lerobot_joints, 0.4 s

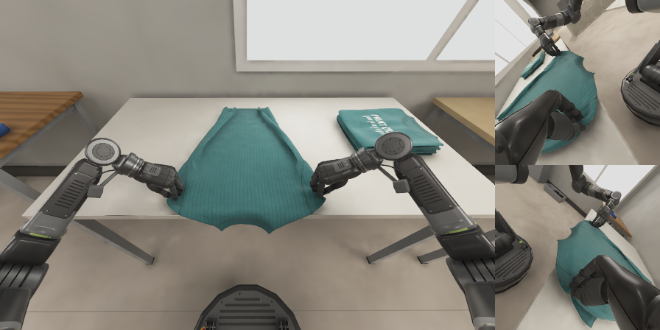R joints 39 48 -22 102 95 -91 -57, 426 -234 838, 0 9 -100, 0 100 9, 0, tips 14 41 125, 23 50 125, 3 50 125, -13 47 122, -28 49 109. L joints 36 48 -21 100 94 -90 -60, 428 245 817, 0 -8 -100, -1 100 -8, 0, tips 15 -40 125, 21 -54 127, 5 -53 125, -12 -47 122, -28 -49 109. Torso joints 223. Base. Head 0 42. Camera 129 0 1308, 67 0 -75, 0 -100 0
{"right_j1.pos": 38.9, "right_j2.pos": 48.4, "right_j3.pos": -22.1, "right_j4.pos": 102.1, "right_j5.pos": 95.3, "right_j6.pos": -90.5, "right_j7.pos": -56.8, "right_grip.pos": 0, "right_thumb_x.pos": 13.6, "right_thumb_y.pos": 41.0, "right_thumb_z.pos": 124.5, "right_index_x.pos": 22.7, "right_index_y.pos": 49.7, "right_index_z.pos": 125.5, "right_middle_x.pos": 3.2, "right_middle_y.pos": 50.3, "right_middle_z.pos": 125.1, "right_ring_x.pos": -12.7, "right_ring_y.pos": 47.4, "right_ring_z.pos": 121.8, "right_little_x.pos": -27.9, "right_little_y.pos": 49.0, "right_little_z.pos": 109.0, "left_j1.pos": 36.3, "left_j2.pos": 48.1, "left_j3.pos": -21.1, "left_j4.pos": 100.1, "left_j5.pos": 93.6, "left_j6.pos": -90.0, "left_j7.pos": -59.7, "left_grip.pos": 0, "left_thumb_x.pos": 15.5, "left_thumb_y.pos": -39.9, "left_thumb_z.pos": 125.2, "left_index_x.pos": 20.7, "left_index_y.pos": -54.3, "left_index_z.pos": 126.5, "left_middle_x.pos": 4.6, "left_middle_y.pos": -53.4, "left_middle_z.pos": 125.3, "left_ring_x.pos": -12.1, "left_ring_y.pos": -47.1, "left_ring_z.pos": 122.1, "left_little_x.pos": -27.9, "left_little_y.pos": -48.9, "left_little_z.pos": 109.2, "t1.pos": 223.0, "forward.pos": 0.0, "left.pos": 0.0, "turn_left.pos": 0.0, "pan.pos": -0.1, "tilt.pos": 42.1}

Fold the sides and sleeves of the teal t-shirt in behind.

{"right_j1.pos": 38.9, "right_j2.pos": 48.4, "right_j3.pos": -22.1, "right_j4.pos": 102.1, "right_j5.pos": 95.3, "right_j6.pos": -90.5, "right_j7.pos": -56.8, "right_grip.pos": 0, "right_thumb_x.pos": 19.9, "right_thumb_y.pos": 75.2, "right_thumb_z.pos": 106.5, "right_index_x.pos": 18.8, "right_index_y.pos": 30.5, "right_index_z.pos": 115.9, "right_middle_x.pos": 4.7, "right_middle_y.pos": 40.7, "right_middle_z.pos": 119.9, "right_ring_x.pos": -12.7, "right_ring_y.pos": 47.3, "right_ring_z.pos": 121.8, "right_little_x.pos": -27.8, "right_little_y.pos": 49.0, "right_little_z.pos": 109.0, "left_j1.pos": 38.7, "left_j2.pos": 48.2, "left_j3.pos": -21.1, "left_j4.pos": 101.3, "left_j5.pos": 94.5, "left_j6.pos": -91.6, "left_j7.pos": -56.8, "left_grip.pos": 0, "left_thumb_x.pos": 19.5, "left_thumb_y.pos": -76.3, "left_thumb_z.pos": 106.6, "left_index_x.pos": 19.3, "left_index_y.pos": -32.3, "left_index_z.pos": 116.4, "left_middle_x.pos": 4.5, "left_middle_y.pos": -44.5, "left_middle_z.pos": 120.6, "left_ring_x.pos": -12.5, "left_ring_y.pos": -47.2, "left_ring_z.pos": 121.6, "left_little_x.pos": -27.8, "left_little_y.pos": -49.6, "left_little_z.pos": 109.2, "t1.pos": 223.0, "forward.pos": 0.1, "left.pos": 0.1, "turn_left.pos": 0.0, "pan.pos": -0.1, "tilt.pos": 42.0}
